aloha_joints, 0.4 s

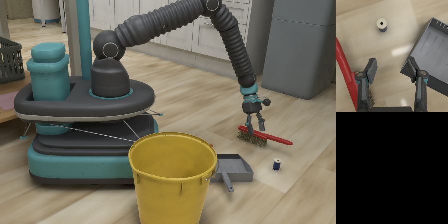R joints -11 61 91 126 -32 -61, 696 19 147, 20 -40 -90, -87 -49 2, 60. Torso joints 50. Camera 205 -1216 798, 7 91 -42, 100 -6 4
[-0.186, 1.068, 1.586, 2.199, -0.555, -1.066, 0.62, 0.050]

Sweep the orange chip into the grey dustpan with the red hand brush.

[-0.303, 1.168, 1.343, 2.178, -0.659, -1.165, 0.62, 0.050]
